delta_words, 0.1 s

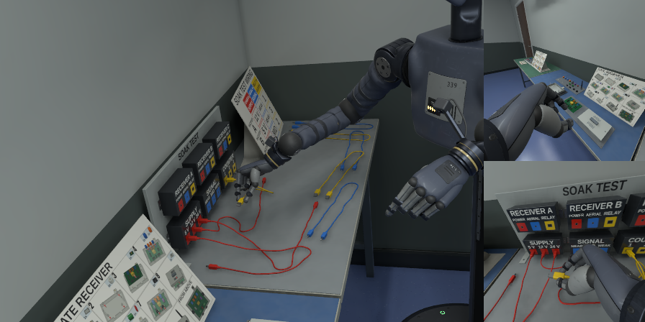R -126 839 1506, -38 73 -57, -87 -6 49, 3, tips 14 33 125, 16 57 126, 6 45 62, -10 43 56, -22 42 51. L 206 570 908, -61 75 27, 59 21 78, 11, tips 15 -29 124, 15 -65 126, 6 -43 74, -10 -41 66, -22 -39 60. Base. Camera 953, -6 43 90, 99 15 0

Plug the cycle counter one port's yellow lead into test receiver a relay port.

R up 17 cw 10 tipleft 1 close 3t506527489i505473487m500500500r499499500l501499501 L right 0 open 1t500501500i500500500m500500500r500500499l500500500 B500500500
